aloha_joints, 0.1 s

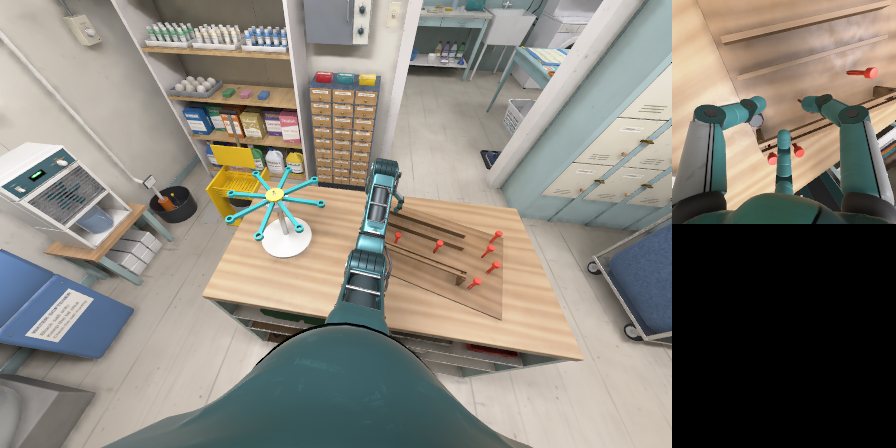R joints 11 45 72 6 -81 139, 656 -146 937, 2 -34 -94, -91 -40 12, 48, tips 0 -33 152, 28 16 153, -28 16 153. Torso joints 655. Base. Head 3 52. Camera 105 4 1543, 62 4 -79, 6 -100 0
[0.184, 0.787, 1.260, 0.106, -1.410, 2.422, 0.33, 0.000, -0.033, 0.152, 0.028, 0.016, 0.153, -0.028, 0.016, 0.153, 0.655, 0.000, 0.000, 0.000, 0.059, 0.905]

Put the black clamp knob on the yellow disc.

[0.186, 0.725, 1.257, 0.125, -1.309, 2.770, 0.33, 0.000, -0.033, 0.153, 0.028, 0.016, 0.153, -0.028, 0.016, 0.153, 0.655, 0.000, 0.000, 0.000, 0.058, 0.905]
